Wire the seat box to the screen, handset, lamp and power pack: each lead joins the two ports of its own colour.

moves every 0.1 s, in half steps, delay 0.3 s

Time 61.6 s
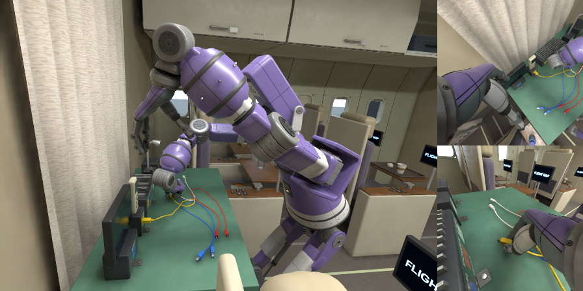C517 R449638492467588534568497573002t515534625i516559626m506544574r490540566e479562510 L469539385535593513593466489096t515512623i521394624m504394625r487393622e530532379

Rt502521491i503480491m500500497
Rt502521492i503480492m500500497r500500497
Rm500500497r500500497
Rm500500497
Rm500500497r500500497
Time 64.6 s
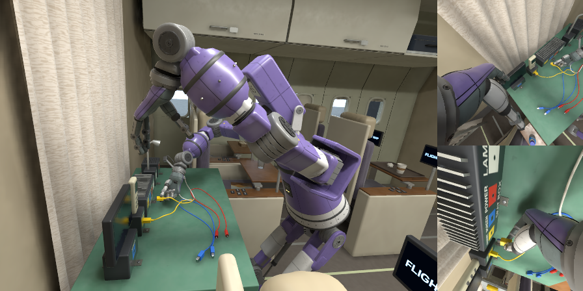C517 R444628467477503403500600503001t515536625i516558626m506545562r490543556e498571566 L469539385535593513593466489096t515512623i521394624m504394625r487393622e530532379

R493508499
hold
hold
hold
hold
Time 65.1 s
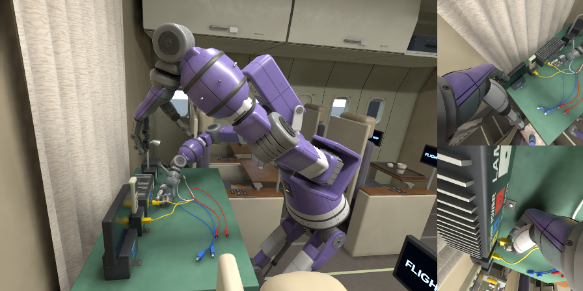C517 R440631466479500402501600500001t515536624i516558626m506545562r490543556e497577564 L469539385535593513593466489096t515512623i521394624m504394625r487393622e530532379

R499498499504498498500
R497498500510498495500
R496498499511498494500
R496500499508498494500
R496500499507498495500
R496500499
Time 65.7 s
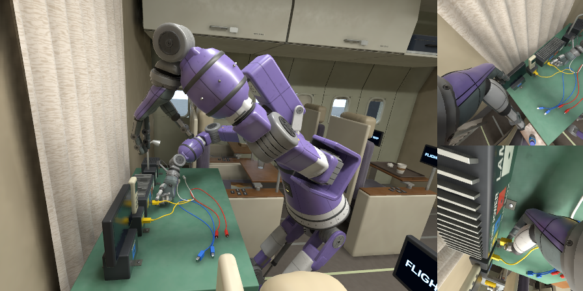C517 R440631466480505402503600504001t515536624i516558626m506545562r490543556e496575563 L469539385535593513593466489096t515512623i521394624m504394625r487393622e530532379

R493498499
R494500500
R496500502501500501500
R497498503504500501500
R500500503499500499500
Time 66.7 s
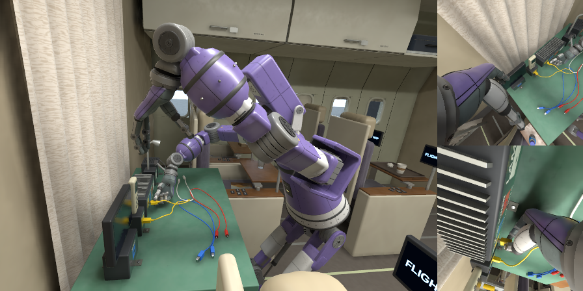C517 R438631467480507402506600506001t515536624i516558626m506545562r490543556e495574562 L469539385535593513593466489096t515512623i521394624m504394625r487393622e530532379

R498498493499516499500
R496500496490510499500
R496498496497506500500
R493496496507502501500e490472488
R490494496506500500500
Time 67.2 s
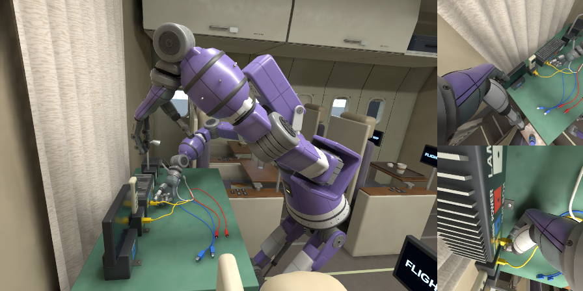C517 R439631465466508406506600506001t514536624i516558626m506545562r490543556e494569561 L469539385535593513593466489096t515512623i521394624m504394625r487393622e530532379

R489496498497502500500
hold
hold
Rt506519493i504479491
hold
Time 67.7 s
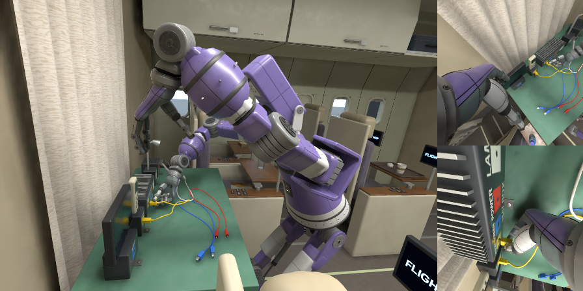C517 R438631465464509407507600507000t514536624i516558626m506545562r490543556e493567560 L469539385535593513593466489096t515512623i521394624m504394625r487393622e530532379

hold
R490496499499500501500
hold
hold
R487492496506502503500t506522491i502474488m500500501
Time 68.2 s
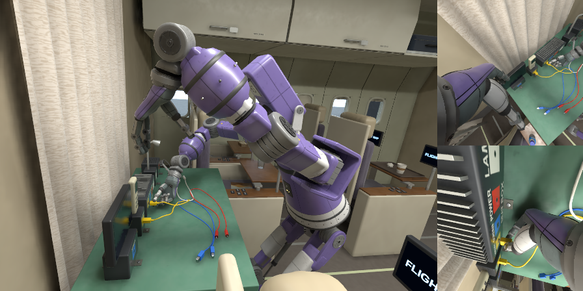C517 R438631465465509407507600507000t515537624i519558626m506545562r490543556e493567560 L469539385535593513593466489096t515512623i521394624m504394625r487393622e530532379

R484490494509502502500t507530486i504467482
R483492495496500502500t507531485i505466482
R483498495486500501500
R480496498494502500500i507467483
R479492497509502502500
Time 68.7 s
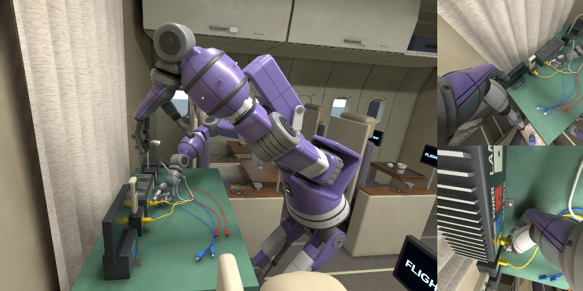C517 R438630465465512407506599511000t515537624i516558626m506545563r490543556e492565559 L469539385535593513593466489096t515512623i521394624m504394625r487393622e530532379

R479490494507502504500
R477492492497502503500t505531485i507466482
hold
R477492495
hold
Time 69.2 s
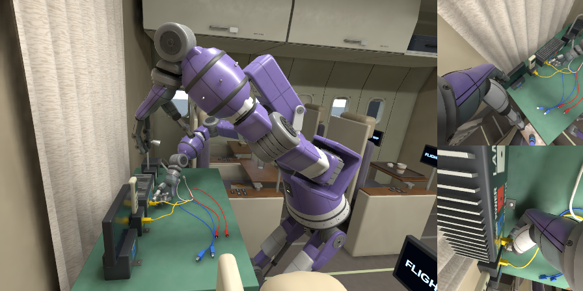C517 R437631465465512407507599510000t514538624i516559626m506545563r490543556e492566559 L469539385535593513593466489096t515512623i521394624m504394625r487393622e530532379

hold
hold
R481488491503502503500
R478488491507502504500
R478488491494500503500
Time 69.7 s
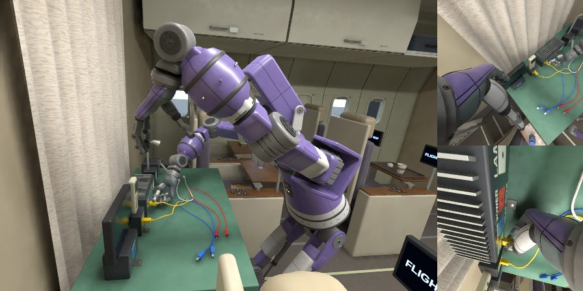C517 R437631465465511407507599509000t511540623i515560626m506545563r490543556e493567559 L469539385535593513593466489096t515512623i521394624m504394625r487393622e530532379

R478490491482500502500
R480492492489502503500
R481488494503502506500
R480486492
R479488494
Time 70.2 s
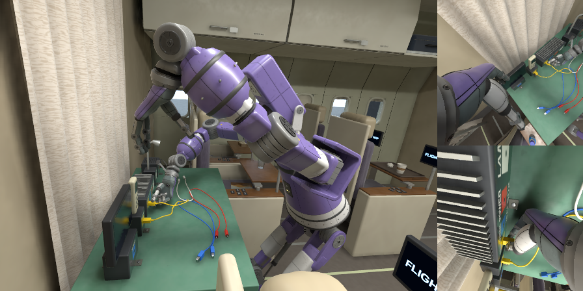C517 R436631464465508407508599506000t510541623i515561626m506545563r490543556e493569559 L469539385535593513593466489096t515512623i521394624m504394625r487393622e530532379

R479488494
hold
hold
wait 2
R486492495
R493494496
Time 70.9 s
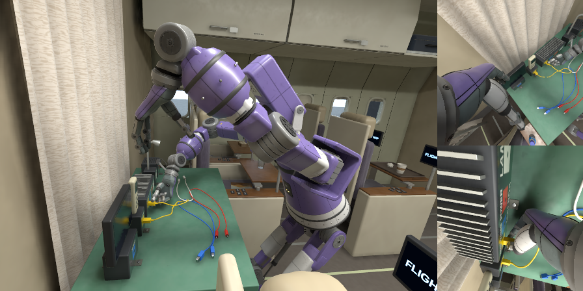C517 R435630464465511407508599509000t510541622i515561626m506545563r490543556e492567558 L469539385535593513593466489096t515512623i521394624m504394625r487393622e530532379

R497496497e500492500
R501498499e500494500
R501498499e500496500
Rt505522490i505472488e500498500
R499498499t501508497i501490497
R496498499t499500500i499500500
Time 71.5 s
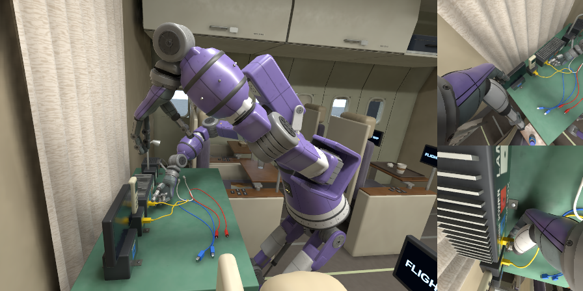C517 R436631464464510407507599508000t512540623i515561626m506545563r490543556e492566559 L468539385535593513593466489096t515512623i521394624m504394625r487393622e530532379

Rt500499500i500501500
Rt500498500i500501500
Rt501497500i500501499
Rt501494500i500503499m500500502r500499502
Rt502491501i500505499r500499505
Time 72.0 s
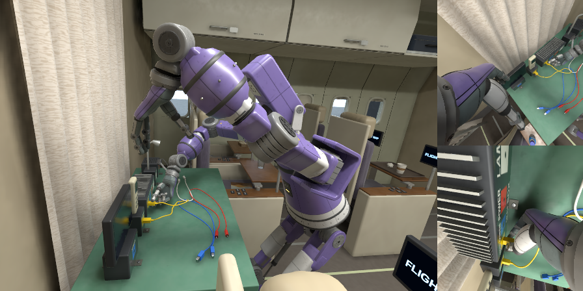C517 R436630465464510407506599508001t511539623i515564627m506545563r490543556e492566559 L469539385535593513593466489096t515512623i521394624m504394625r487393622e530532379

Rt503492501i500503499m500499504r500499506
Ri500500499m500498508r500499506
Ri500498500r500499505
Rr500499504
Rm500500502
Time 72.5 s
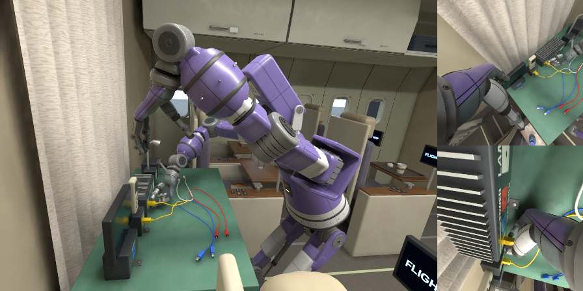C517 R436630464464509407506600508012t514529624i515568625m507545567r490541561e492566559 L469539385535593513593466489096t515512623i521394624m504394625r487393622e530532379

R501500501t501498501i499500500m500500502
R507498510i500501500
R515494522500498500500
R530482538507494501500
R546468548516488504500i500499500
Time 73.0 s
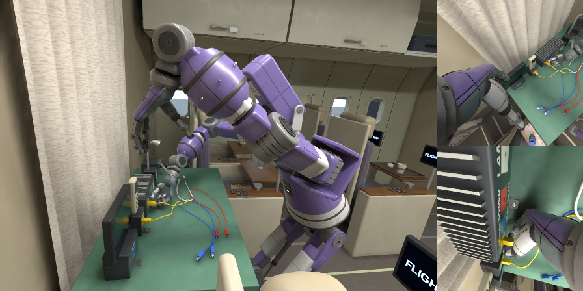C517 R436630465464510407506600508013t515527624i515567626m507543574r490540566e492566559 L469539385535593513593466489096t515512623i521394624m504394625r487393622e530532379

R566452526527480506500
R583446492537472507500e515458514
R586448460544468511500
R583454443547466517500
R581460433549464521500
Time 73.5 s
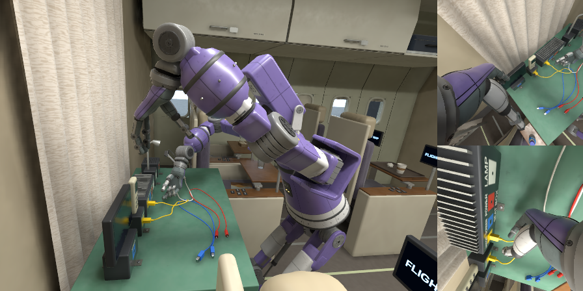C517 R448623472474521406502598522014t515526625i515567626m507543574r490540566e499561567 L469539385535593513593466489096t515512623i521394624m504394625r487393622e530532379

R579462432548462522500
R579464432546462526500e458422393
R578470430544462529500e465420373
R574480426541462532500e475426357
R569490419540462534500e487436338
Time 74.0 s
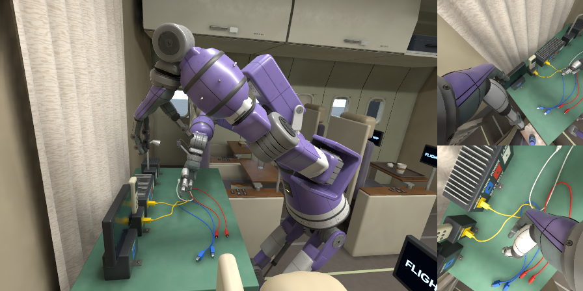C517 R470614458495557418474579556014t515526625i515567626m507543574r490540566e492547555 L468539385535593513593466489096t515512623i521394624m504394625r487393622e530532379

R562506413537462537500e499452325
R553520407533464538500e506486323
R547536402530464541500e507526327
R537544404526466540500e512554345
R533548408521470536500e517570366
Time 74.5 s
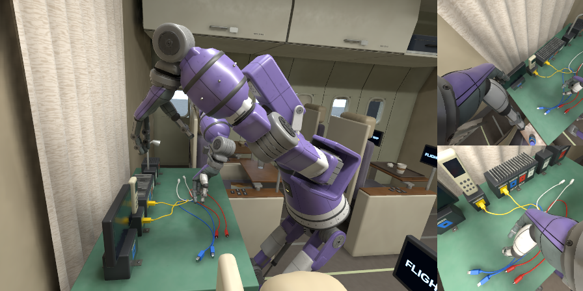C517 R489613436495583444431537562014t515526625i515567626m507543574r490540566e487529507 L469539385535593513593466489096t515512623i521394624m504394625r487393622e530532379

R528544420515476531500e518580395
R524536433509480525500e515574424
R519528447506484520500e513562444
R513522463505490513500e511548464
R508512477502494507500e506530481
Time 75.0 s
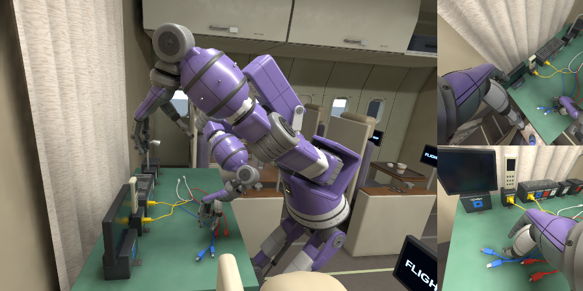C517 R496624414481588457411503546014t515526625i515567626m507543574r490540566e491546476 L469539385535593513593466489096t515512623i521394624m504394625r487393622e530532379

R502508491
hold
hold
R500500500
hold
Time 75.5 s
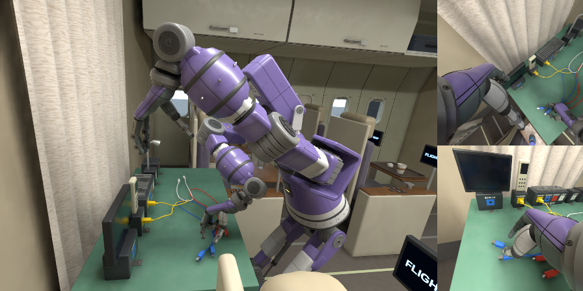C517 R498627409478588458409497541014t515526625i515567626m507543574r490540566e493553471 L469539385535593513593466489096t515512623i521394624m504394625r487393622e530532379

hold
R491506495500502500500e496520502
R481514488e490538507
R474528481500504500500e493554502
R474538481500506500500e496558502
R484544488e497566503
R491536495t500505500i500496500e499554504
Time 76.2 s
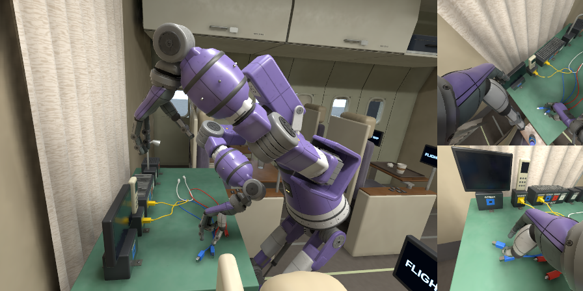C517 R496628408478588458409497542014t515526625i515567626m507543574r490540566e492557471 L469539385535593513593466489096t515512623i521394624m504394625r487393622e530532379

R499528499t500507500i500494500e500542503
R500516500i500494500e500528503
R500506500t500506500i501494500e500516503
Rt500506500i501494500e500508503
Rt500506500i501494500
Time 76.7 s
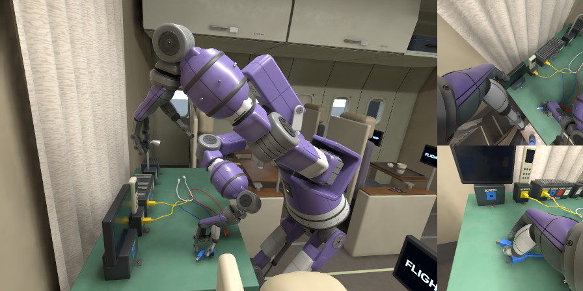C517 R493638405477588459410497544009t515530625i515564626m507543574r490540566e491571472 L468539385535593513593466489096t515512623i521394624m504394625r487393622e530532379

Rt500505498i501494498
R500502500t501513495i502487495m500500498r500500498
Rt502520491i503481491m500500497r500500497
Rt502521491i503480491m500500497
Rt502521492m500500497r500500497
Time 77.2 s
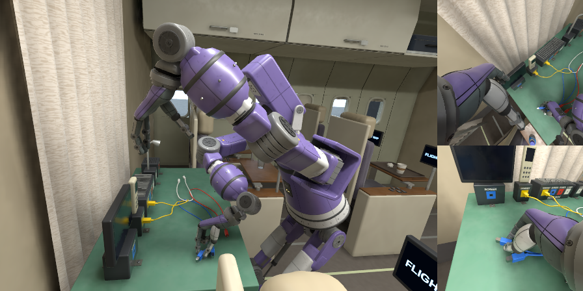C517 R493638405477588459410497544001t515534625i516558626m507543574r490540566e491573473 L469539385535593513593466489096t515512623i521394624m504394625r487393622e530532379

Rm500500497r500500497
Rm500500497
Rm500500497r500500497
hold
R500498500m500500497r500501497
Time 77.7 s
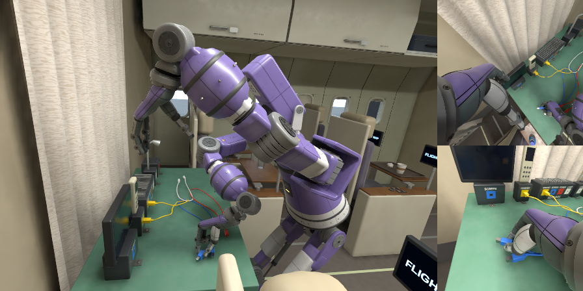C517 R493638405477588459410497544000t515535624i516558625m507543570r490540561e491573473 L469539385535593513593466489096t515512623i521394624m504394625r487393622e530532379

R500488500
R497476500m500500497e495504509
R483464498497506492500m500501498r500501499e486518527
R467460497491512481500e480524539
R452464496480520468500e475514551
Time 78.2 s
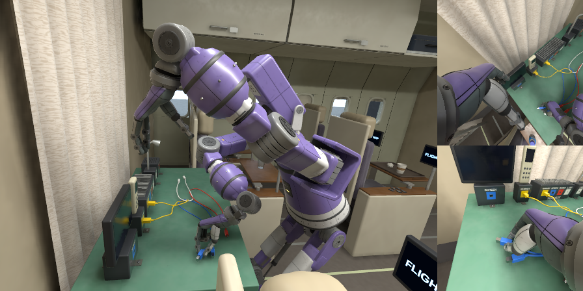C517 R493637405477588459410497544000t515535624i516558625m507544565r490541557e491572473 L469539385535593513593466489096t515512623i521394624m504394625r487393622e530532379

R446476496470526456500e474510558
R446486496464530450500
R449492499461532451500
R453496500460532452500
R455498499456532454500
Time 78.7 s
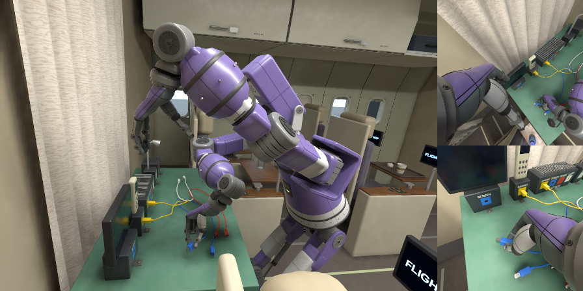C517 R483629403492585448421527556001t515536624i516558625m507545564r490542556e486576483 L469539385535593513593466489096t515512623i521394624m504394625r487393622e530532379

R457500499452532458500
R460500499450530462500e507562558
R460502499449530464500
R457504499446532467500
R457506496447532472500
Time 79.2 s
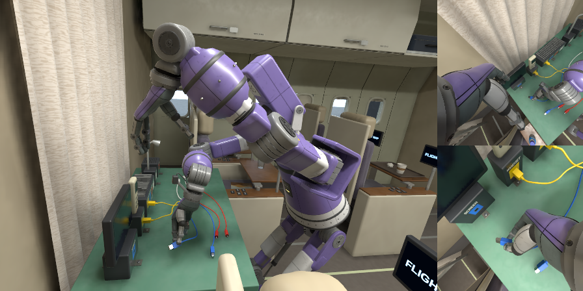C517 R471627402503555417463578550001t515536624i516558625m507545564r490542556e483589502 L468539385535593513593466489096t515512623i521394624m504394625r487393622e530532379

R456508495447530475500
R459510495451526479500
R459514495458524483500
R462520494471516490500
R467524494484508496500
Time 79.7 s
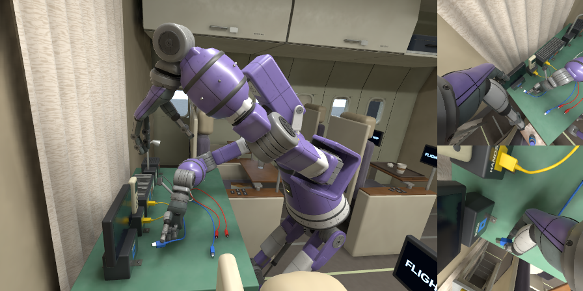C517 R460626400489517402493598518000t515536624i516558625m507545564r490542556e488601511 L469539385535593513593466489096t515512623i521394624m504394625r487393622e530532379

R477520495
R486514498
R494506500
hold
hold
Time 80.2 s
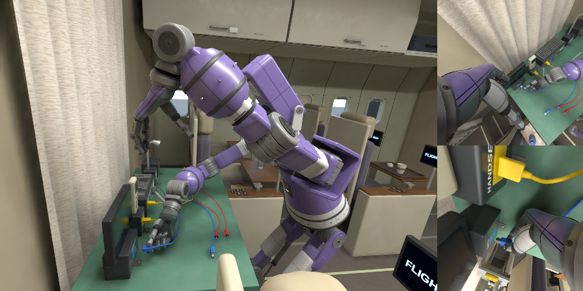C517 R451631399480500402500600500000t515536624i516558625m507545564r490542556e492609513 L468539385535593513593466489096t515512623i521394624m504394625r487393622e530532379

Rt503521492m500501499r500501499
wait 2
R497500497504504498500
R496500496507506498500
R497500494508508497500
R498500496507506498500
R496500499504504498500
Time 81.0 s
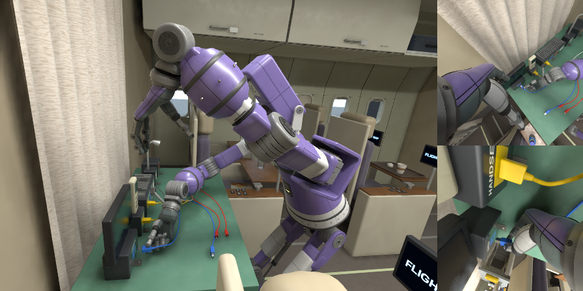C517 R451631399479501402500600501001t515536624i516558625m507546563r490543555e492609512 L469539385535593513593466489096t515512623i521394624m504394625r487393622e530532379

R494500500
R493500499
hold
R494500500504500501500
R496500502506500503500
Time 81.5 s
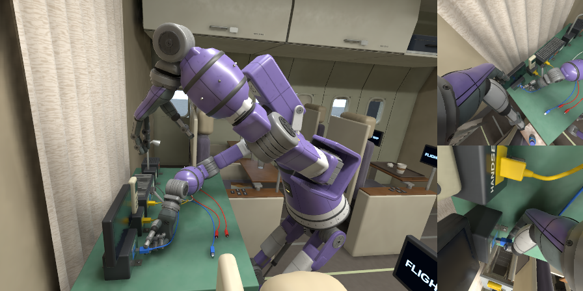C517 R450631398475506403502600506001t515536624i516558625m507546563r490543555e491607510 L469539385535593513593466489096t515512623i521394624m504394625r487393622e530532379

R497500503497500500500
R499502504490500496500
R499502501494508497500
R500498497503516500500t504521492
R502496491509520502500
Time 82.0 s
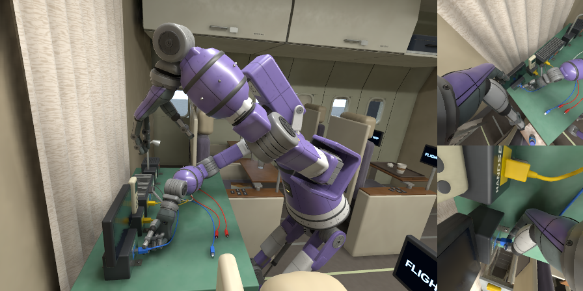C517 R449631398475507403501600507001t515536624i516558625m507546563r490543555e491607509 L469539385535593513593466489096t515512623i521394624m504394625r487393622e530532379

R501496490510520504500
R498498493499516501500t502521493i504480492
R497500494489512498500
R491498498
R490492496499504501500
